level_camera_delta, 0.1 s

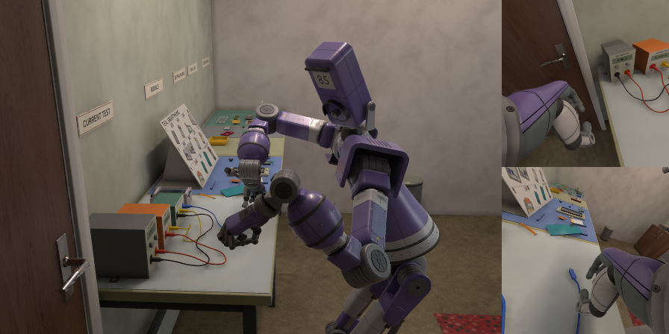R -22 684 1719, -20 97 11, 42 -2 91, 13, tips 17 27 106, 17 67 107, 6 43 74, -10 40 66. L -41 566 1140, -5 96 28, 98 0 17, 12, tips 17 -28 107, 17 -66 107, 6 -44 74, -10 -40 66. Base. Camera 1667, -1 29 96, 100 2 0

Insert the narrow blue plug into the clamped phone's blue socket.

R501504505501519502501t500500500i500501500m500500500r500500500 L500500500500500500501t501501501i500499500m500500499r500500500 B500500500
